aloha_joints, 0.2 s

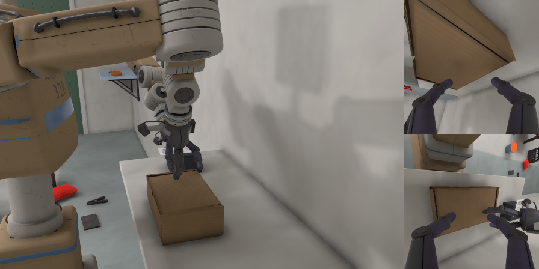R joints 102 28 -109 116 -45 3 90, 342 -60 187, 1 47 -88, 2 88 47, 59, tips 0 -38 146, 0 38 147. L joints 90 30 -119 107 -23 -12 15, 413 59 118, 25 -57 -79, 82 55 -14, 74, tips 0 46 146, 0 -44 147. Torso joints 576. Base. Camera 164 -878 509, 28 91 -29, 95 -30 -1
[1.578, 0.516, -2.078, 1.863, -0.406, -0.209, 0.253, 0.59, 0.000, 0.046, 0.146, 0.000, -0.044, 0.147, 1.775, 0.481, -1.902, 2.024, -0.789, 0.054, 1.573, 0.47, 0.000, -0.038, 0.146, 0.000, 0.038, 0.147, 0.576, 0.000, 0.000, 0.000]

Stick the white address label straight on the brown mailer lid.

[1.553, 0.740, -2.079, 1.995, -0.321, -0.239, 0.340, 0.48, 0.000, 0.042, 0.146, 0.000, -0.032, 0.147, 1.766, 0.479, -1.906, 2.021, -0.785, 0.048, 1.567, 0.47, 0.000, -0.037, 0.146, 0.000, 0.038, 0.147, 0.580, 0.000, 0.000, 0.000]
